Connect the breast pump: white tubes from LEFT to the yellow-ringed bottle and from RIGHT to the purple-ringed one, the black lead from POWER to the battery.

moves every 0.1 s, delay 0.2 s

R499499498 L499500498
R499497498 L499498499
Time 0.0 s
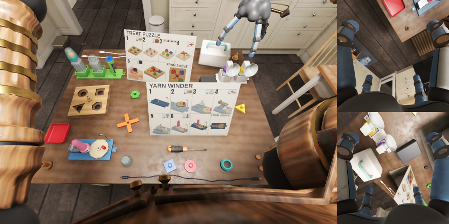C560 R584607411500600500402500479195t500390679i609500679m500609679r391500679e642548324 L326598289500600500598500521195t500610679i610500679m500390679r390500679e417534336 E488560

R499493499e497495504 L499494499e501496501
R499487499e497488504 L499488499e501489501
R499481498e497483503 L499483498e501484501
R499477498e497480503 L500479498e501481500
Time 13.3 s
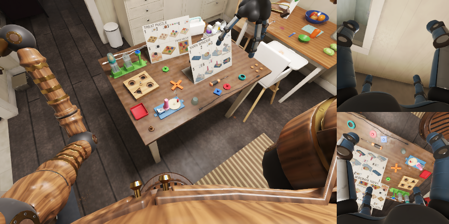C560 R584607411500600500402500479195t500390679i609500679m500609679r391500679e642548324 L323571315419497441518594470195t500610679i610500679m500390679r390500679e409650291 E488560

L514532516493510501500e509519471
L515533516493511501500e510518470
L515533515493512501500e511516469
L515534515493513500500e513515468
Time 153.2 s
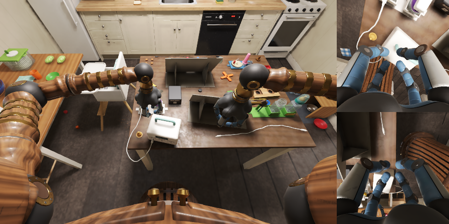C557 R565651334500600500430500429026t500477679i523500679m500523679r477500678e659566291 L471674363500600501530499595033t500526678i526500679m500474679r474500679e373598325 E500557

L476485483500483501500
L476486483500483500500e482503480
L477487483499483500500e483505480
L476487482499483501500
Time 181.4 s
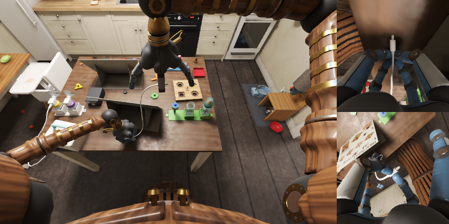C557 R492603346501600500506500400005t500487663i616500677m500512663r384500677e595538345 L437727342519598502425513565011t500515679i515500680m500483679r483500679e353627272 E500557

Li493500499m500505500r505500500
Lt500493499i491501500m500506499r506500499
Lt500491499i495501498m500508500r508500500
Lt500491499m500509500r509500500
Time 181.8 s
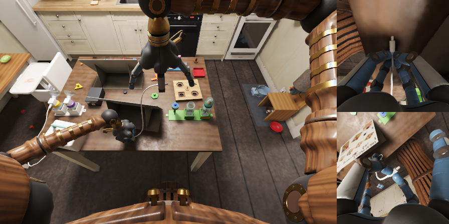C557 R492603346501600500506500400005t500487663i616500677m500512663r384500677e595538345 L437727342519598502425513565004t500511681i513499682m500488680r487500680e353627272 E500557

Lt500496497m500511499r511500499
Lt500487493i481502493m500516491r515500490
Lt500479488i469502485m500527482r526500481
Lt500480490i473501487m500524485r523499484
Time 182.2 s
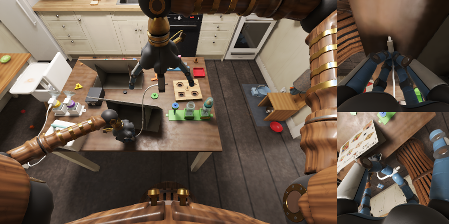C557 R492603346501600500506500400005t500487663i616500677m500512663r384500677e595538345 L437727342519598502425513565001t500510682i513499682m500490684r489501684e353627272 E500557

Lm501523486
hold
hold
hold
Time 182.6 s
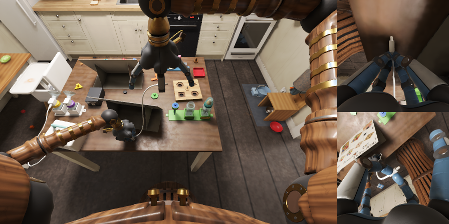C557 R492603346501600500506500400005t500487663i616500677m500512663r384500677e595538345 L437727342519598502425513565000t500508682i510498683m499490683r489500682e353627272 E500557

hold
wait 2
L501496499
R503501498 L501492499
R506507498 L502488499
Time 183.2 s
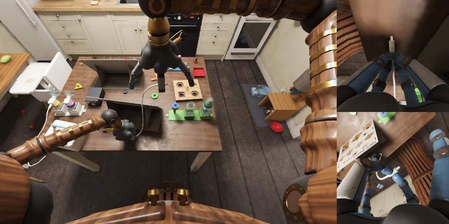C557 R492603346501600500506500400005t500487663i616500677m500512663r384500677e595538345 L437726342519598502425513565000t500508682i510498684m499490683r489500682e353627271 E500557

R511514498 L502485499500500501500
R517524497 L502484499
R522532496e518519496 L503484499500501502500
R526537497500501500500e523519493 L503485499499500502500e501497507
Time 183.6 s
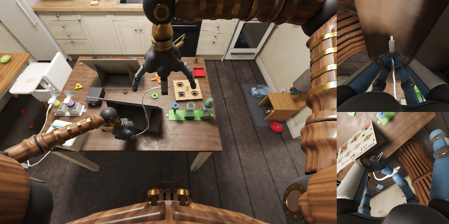C557 R495608346501600501506500400005t500487663i616500677m500512663r384500677e598541345 L438721342518598502425512565000t500508682i510498684m499490683r489500682e352625272 E500557

R527540497e525523492 L503487499499500502500
R528542496e524527491 L502488499500500502500
R527542496500501500500e524525490 L503487500500500502500
R528542496e524524488 L503488499500500502500
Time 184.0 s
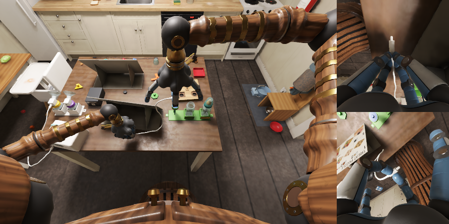C557 R506626345501600500505500400005t500487663i616500677m500512663r384500677e608550342 L438715342515599501425511566000t500508682i510498684m499490683r489500682e351623274 E500557

R528542496501501501500e525525486 L503488499500500502500
R528542496501501501500e525523484 L503488499499500502500
R528542496 L503488499499500502500
R528541497500501500500 L502487499500500502500
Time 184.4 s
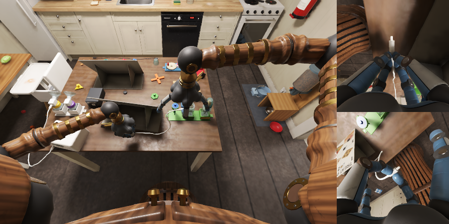C557 R518646344500600500504500400005t500487663i616500677m500512663r384500677e619561337 L439711343513599501425509565000t500508682i510498684m499490683r489500682e351621276 E500557

R528542497 L503488499500500502500
R527542496 L503488498500500502500
R527542496501501500500 L503488499500500502500
R527542497e517518482 L502488499499500502500
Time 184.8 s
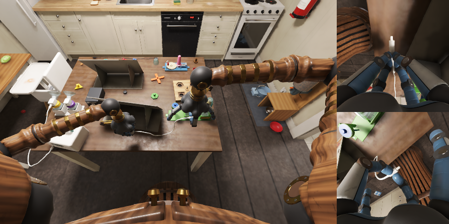C557 R530665343500600500503500400005t500487663i616500677m500512663r384500677e629571329 L440705343509600501425507565000t500508682i510498684m499490683r489500682e350620280 E500557

R528542497e515517482 L502488499499500502500
R528541497500501500500e514519481 L503488499500500502500
R527541496t500505496m500494496e513519481 L502488499500500502500
R526542496501501500500e512518482 L502488499500500502500
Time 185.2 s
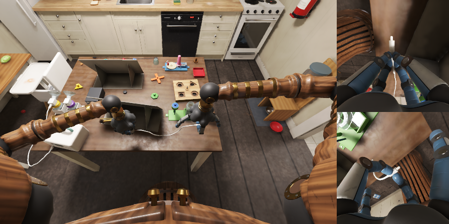C557 R542684343500600500502500400005t500487663i616500677m500512663r384500677e637580321 L440700342507600500424505565000t500508682i510498684m499490683r489500682e350618283 E500557

R527542496501501500500 L502487499500501502500
R527542496 L503488499499501502500
R527541497500501500500 L502488499499500502500
R526541497 L502488500500500502500
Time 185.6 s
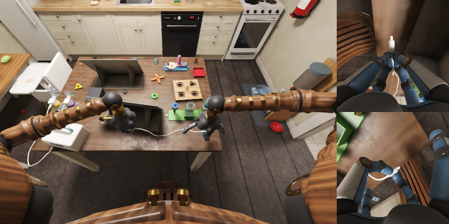C557 R553703342500600500501500400005t500487663i616500677m500512663r384500677e642588312 L441694343504600500425502566000t500508682i510498684m499490683r489500682e351615286 E500557

R524539497501501500500 L502489499500500502500
R519535497 L502491498
R515529498 L501493499500500501500
R509522498 L500496499
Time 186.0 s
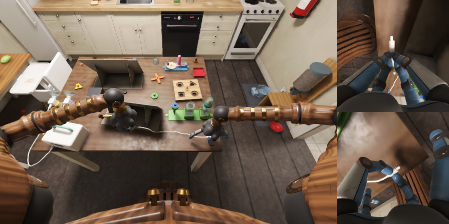C557 R564721341500600499499499400005t500487663i616500677m500512663r384500677e645596305 L442689343501600500425501566000t500508682i510498684m499490683r489500682e351613290 E500557

R504515499 L500498499
R501509498
R500505498
R500504499
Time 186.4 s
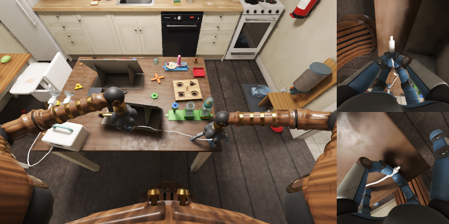C557 R568730341500600500499500400005t500487663i616500677m500512663r383500676e645601303 L442688343500600500425500566000t500508682i510498684m499490683r489500682e351612291 E500557

hold
hold
hold
hold
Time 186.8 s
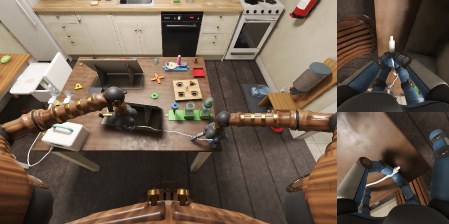C557 R568731341498600500499500400005t500487663i616500677m500512663r383500676e646601302 L442688343500600500425500566000t500508682i510498684m499490683r489500682e351612292 E500557

hold
L499499499
hold
L499500499
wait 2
R498503499500501496500t500504497m500495497
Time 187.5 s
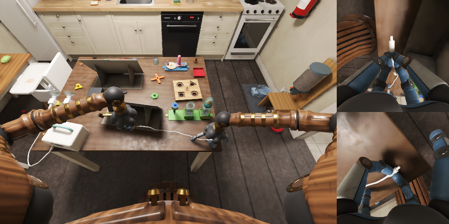C557 R568731341497600500499500400005t500487663i616500677m500512663r383500676e646601301 L442688343500600500425500566000t500508682i510498684m499490683r489500682e351612291 E500557

R497504499500501494500t500501499m500498499r501500500
Rt500499500m500501500r500499500
Rt500498500
Rt500498500m500503500r501500501
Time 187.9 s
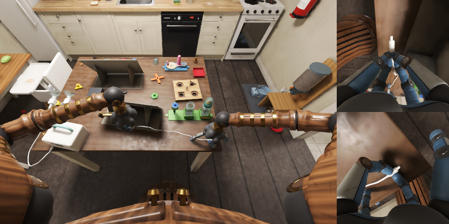C557 R567731341498600500498500400006t500487663i616500677m500512664r382501675e645602302 L442688343500600500425500566000t500508682i510498684m499490683r489500682e351612292 E500557

R499502499t500497500m500503500
R499496499t500495500i505500497m500506500r498500499
R499487499t500490500i517500491m500510500r487499493
R498474499t500492500i520500489r476499485
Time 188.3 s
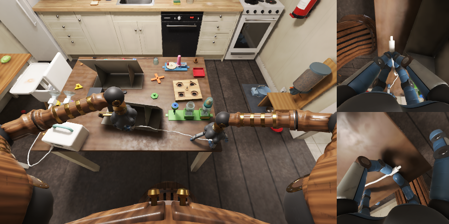C557 R567731341498600500498500400012t500484663i616500677m500515663r381500675e645602302 L442688343500600500425500566000t500508682i510498684m499490683r489500682e351612291 E500557

R499463499i518500488r480500488
R500454499i511500492
R500448499i509500492r495500496 L500499498
R500447499i506500494r497500497
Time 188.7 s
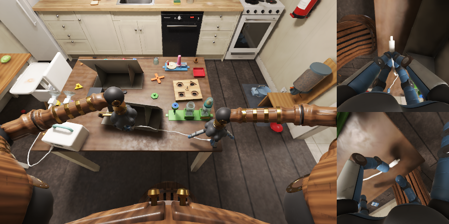C557 R567718341502600501498501400029t500475663i637500665m500524663r358500661e647595303 L442688343500600500425500566000t500508682i510498684m499490683r489500682e351612291 E500557

R500447499i504500496
R500446499r498500498
R500447499
R500452499
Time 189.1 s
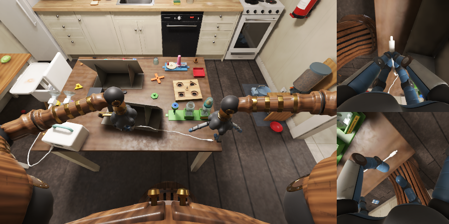C557 R567695341503600501498501400030t500475663i645500658m500525663r355500658e651580304 L442688343500600500425500566000t500508682i510498684m499490683r489500682e351612291 E500557

R500460499i501500500
R500471499
R500481499
R500491499
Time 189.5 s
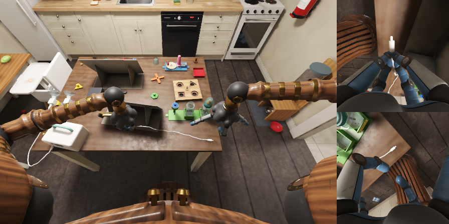C557 R567676341503600501498501400030t500475663i646500657m500525663r354500658e654566302 L442688343500600500425500566000t500508682i510498684m499490683r489500682e351612291 E500557

hold
R500499499
hold
hold
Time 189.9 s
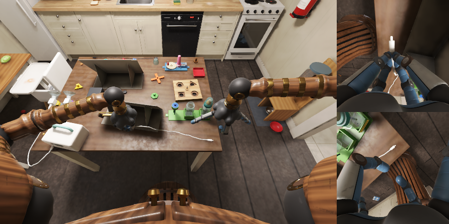C557 R567672341503600500498500400030t500475663i646500657m500525663r354500658e654562302 L442688343500600500425500566000t500508682i510498684m499490683r489500682e351612291 E500557

hold
R499499499
R498499499
hold
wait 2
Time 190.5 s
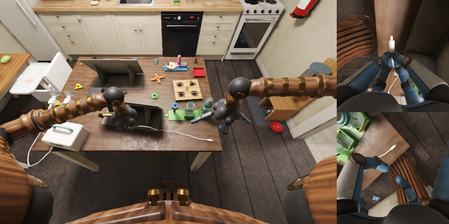C557 R567672341503600500498500400030t500475663i646500657m500525663r354500658e654562302 L442688343500600500425500566000t500508682i510498684m499490683r489500682e351612291 E500557

Rt500497502i498500501m500504502r501500501
Rt500479513i490500508m500522513r509500508
Rt500453519i478500515m500547519r522500515
Rt500432513i470500517m500566513r531500518
Rt500445502i474500513m500558502r526500513
Rt500464496m500539496
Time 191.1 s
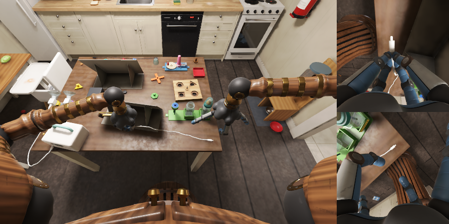C557 R567672341503600500498500400077t500451678i636500666m500547677r364500666e654562302 L442688343500600500425500566000t500508682i510498684m499490683r489500682e351612291 E500557

hold
hold
hold
R500500499500501500500t500511500i493500501m500495500r507500501 L500497499
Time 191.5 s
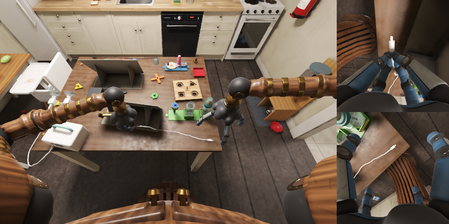C557 R567672341503600500498500400195t500392680i611500678m500607679r389500678e654562302 L442688343500600500425500566000t500508682i510498684m499490683r489500682e351612291 E500557

Rt500513500i488500501m500489500r512500501 L500494499
R499499498500502501500t500510499i488500500m500489500r512500500 L501490499
R498499498500504501500t500506499i490500499m500490499r510500499 L502487499
R498500499500505501500t500505499i490500499m500490499r510500499 L503483499
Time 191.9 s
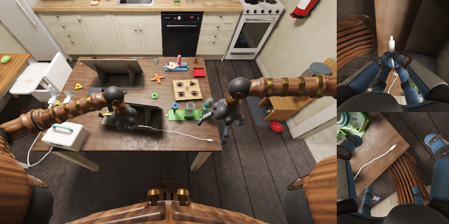C557 R567672341503600500497500400183t500400680i603500679m500603679r397500680e654562302 L442687343500600500425500566000t500508682i510498683m499490683r489500682e351612291 E500557

R498501499500506502500t500505500i489500500m500489500r511500500 L505480498
R497502499500508502500t500506500i488500500m500488500r512500500 L509478498
R497504499500510502500t500507500i487500500m500488500r512500500 L512476499
R496505499500511503500t500508500i488500500m500488500r512500500 L515475499500501500500
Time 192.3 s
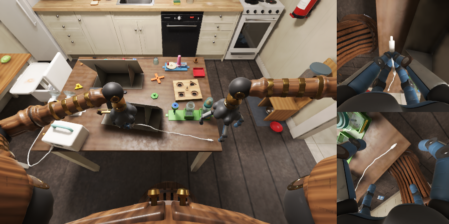C557 R566673341500600500490500401161t500408679i589500679m500589679r411500679e655564301 L443680342500600500425500566000t500508682i510498683m499490683r489500682e351609294 E500557

R496506499500512504500t500508500i488500500m500488500r512500500 L517474499t500479488i470502482m501528482r527500482e512496520
R496506499500513503500t500509500i488500500m500488500r512500500 L518473499500501500500t500476486i467502479m501531479r531500479e513489524
R496506498500513503500t500509500i488500500m500488500r512500500 L519473498t500474484i463502476m501535476r534500476e510472530
R495506498499512503500t500509500i488500500m500488500r512500500 L519473498499501500500t500475485i465502477m501533477r533501477e511471530
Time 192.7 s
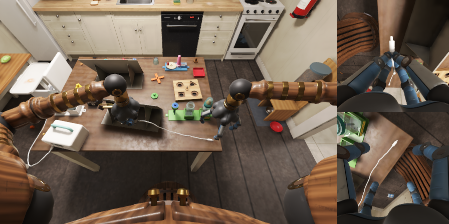C557 R564675341496600500473498404137t500417679i574500679m500574679r426500679e656569298 L450669343500600500425500566000t500508682i510498683m499490683r489500682e355607301 E500557

R495506499499512503500t500510500i488500500m500488500r512500500 L520472498499501500500t500474484i463502476m501535476r534501476e514479527
R495506499499513504500t500512500i488500500m500488500r512500500 L521471499500501500500t500472482i460502472m501538473r537501473e514469529
R496507499499513504500t500512500i488500500m500488500r512500500 L522470499t500469480i457502469m501541469r540501469e515466529
R496510499499511503500t500512500i488500500m500488500r512500500 L523470498500501499500t500468479i455502467m501543468r542501468e518475525
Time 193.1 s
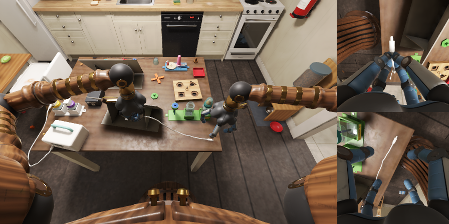C557 R562678341491600499455495411110t500430679i559500679m500559679r440500679e656576296 L459657342499600500426500567000t500508682i510498683m499490682r489499682e359596313 E500557

R496513498499510502500t500512500i488500500m500488500r512500500 L525470498e521484523
R496518498499509502500t500512500i488500500m500488500r512500500 L526471498499501500500
R497523499500507502500t500512500i488500500m500488500r513500500 L527471499499502500500e526473526
R497528499500506502500t500512500i488500500m500488500r513500500 L529472499e524464524
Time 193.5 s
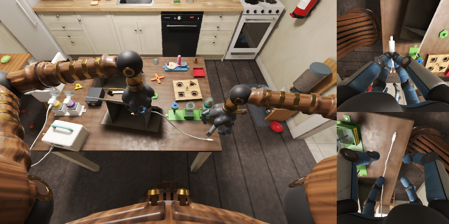C557 R560683341486599499440491421079t500446679i544500679m500544679r455500679e657583292 L469644342500600500427500568000t500507682i510497683m499490682r489499682e367584325 E500557

R498530499500505501500t500512500i489500500m500489500r512500500 L529472498e528468522
R498531499500504501500t500512500i494500499m500494499r506500499 L530472498500501499500e530478520
R498531498500503501500t500512500i496500499m500496499r504500499 L530473498e531485518
R498531498500502500500t500501499i495500498m500495498r505500498 L529474498500501499500e532486516
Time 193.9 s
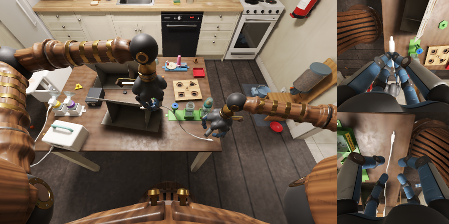C557 R559695341484599500433489427049t500461679i530500679m500530679r470500679e655593290 L482631342499600500428500569000t500507682i510497683m499490682r489499682e379571336 E500557

R499530499t500502498i491500497m500491497r509500497 L528475498500501500500e531487515
R498528499500501500500t500504501i500500501m500500501r500500501 L525478498500501500500e528481512
R498523499t500504500i500500499m500500499r500500499 L522481498500501499500e520468507
R499515499501501500500t500506498i496500498m500496498r504500498 L515486498e514474504
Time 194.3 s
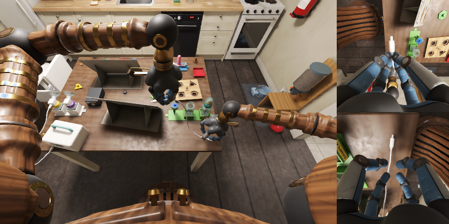C557 R559709341483599499430487429034t500469678i523500677m500523677r477500677e652602289 L495619342499600500429500571000t500507682i510497683m499490682r489499682e393563344 E500557

R499509499t500501500i501500501m500501501r498500501 L508491498e508489502
R498504498i504500502m500503502r496500502
L499499499
hold
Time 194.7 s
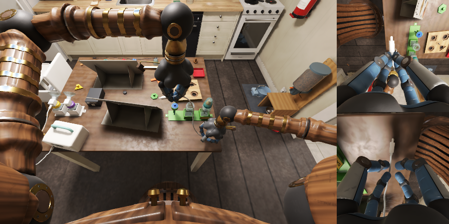C557 R558718341482598500430487430026t500475677i521500677m500521677r479500677e650607288 L503614341499600500430500571000t500507682i510497683m499490682r489499682e400553346 E500557

hold
hold
hold
hold
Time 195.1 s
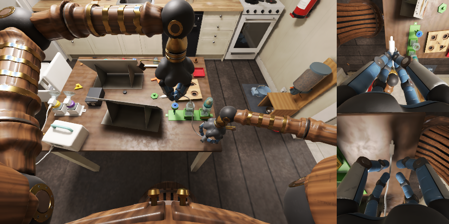C557 R558718341482598500429487430031t500474679i526500679m500525678r475500679e651607288 L504613341500600500430500571000t500507682i510497683m499490682r489499682e400552346 E500557

hold
hold
R499500500500502500500
R500502501500504500500
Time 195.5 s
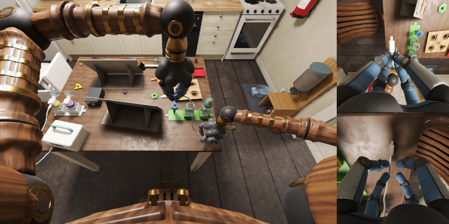C557 R558718341482598500429487430031t500474679i526500679m500525678r475500679e650607288 L504613341500600500430500571000t500507682i510498683m499490682r489499682e400552346 E500557

R500504502500505500500
R500506502501507500500
R500508502501507500500
R499510501500505500500
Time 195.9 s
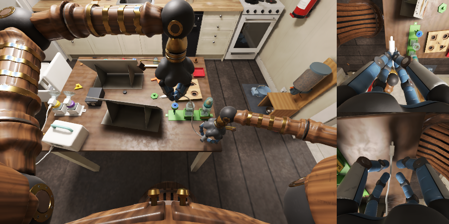C557 R559719341482598501426487434031t500474679i526500679m500525678r475500679e650608287 L504613341500600500430500571000t500507682i510498683m499490682r489499682e400552346 E500557

R499511500500503500500
R499511500
R499509499
R499506499
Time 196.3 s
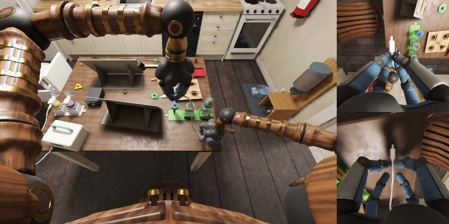C557 R559724343482598502421487440031t500474679i526500679m500525678r475500679e649612285 L504613342500600500430500571000t500507682i510498683m499490682r489499682e400552346 E500557

hold
hold
hold
hold
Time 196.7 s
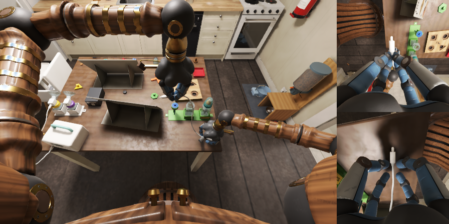C557 R559727343482598503421487440031t500474679i526500679m500525678r475500679e648614285 L504613342500600500430500571000t500507682i510498683m499490682r489499682e400552346 E500557

Rt500503500i498500500m500498500r502500500
Rt500505500i496500500m500496500r504500500
Rt500505500i496500500m500496500r505500500
Rt500505500i495500500m500496500r505500500
Rt500505500i495500500m500496500r505500500
Rt500505500i495500500m500495500r505500500
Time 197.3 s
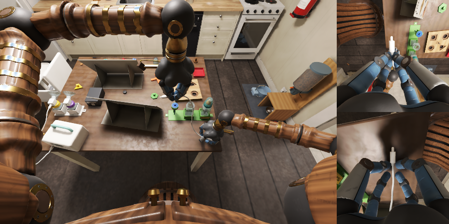C557 R559727343482598503421487440023t500479679i522500679m500522679r478500679e648614285 L504613342500600500430500571000t500507682i510498683m499490682r489499682e400552346 E500557

Rt500505500i495500500m500495500r505500500
Rt500505500i495500500m500495500r505500500
Rt500505500i495500500m500495500r505500500
Rt500505500i494500500m500495500r506500500
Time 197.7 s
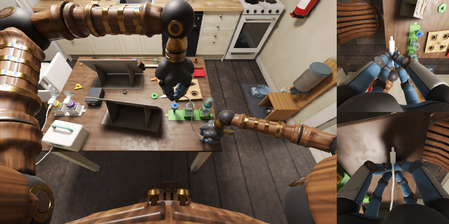C557 R559727343482598503421487440011t500486679i517500679m500516679r484500679e648614285 L504613342500600500430500571000t500507682i510498683m499490682r489499682e400552346 E500557

Rt500506499i493500499m500494499r506500499
Rt500507499i492499498m500493499r507500499
Rt500503499i494499498m500493499r508500501
Rt500503498i496499497m500494500r509500500
